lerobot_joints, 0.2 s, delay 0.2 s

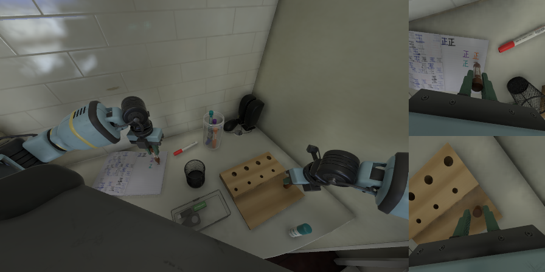R joints 117 47 -117 109 -111 55 -129, 506 -223 57, 24 8 -97, 33 -94 0, 30. L joints 68 61 -47 117 -109 99 -120, 428 333 106, -1 0 -100, 25 -97 0, 19. Torso joints 417. Base. Head 19 48. Camera 183 25 572, 63 22 -74, 32 -95 0
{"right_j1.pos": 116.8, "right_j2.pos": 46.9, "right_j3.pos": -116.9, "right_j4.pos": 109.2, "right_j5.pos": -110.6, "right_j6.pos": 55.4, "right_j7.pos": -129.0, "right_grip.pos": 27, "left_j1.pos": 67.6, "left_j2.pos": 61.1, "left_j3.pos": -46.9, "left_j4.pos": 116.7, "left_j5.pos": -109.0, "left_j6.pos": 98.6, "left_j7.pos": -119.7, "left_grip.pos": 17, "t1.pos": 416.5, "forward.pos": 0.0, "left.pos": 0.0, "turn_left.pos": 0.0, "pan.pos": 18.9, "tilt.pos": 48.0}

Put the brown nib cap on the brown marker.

{"right_j1.pos": 114.8, "right_j2.pos": 46.1, "right_j3.pos": -117.2, "right_j4.pos": 107.8, "right_j5.pos": -112.5, "right_j6.pos": 54.0, "right_j7.pos": -128.4, "right_grip.pos": 27, "left_j1.pos": 66.4, "left_j2.pos": 62.2, "left_j3.pos": -46.8, "left_j4.pos": 117.7, "left_j5.pos": -109.1, "left_j6.pos": 97.5, "left_j7.pos": -119.6, "left_grip.pos": 0, "t1.pos": 416.6, "forward.pos": 0.0, "left.pos": -0.1, "turn_left.pos": 0.0, "pan.pos": 18.8, "tilt.pos": 47.9}
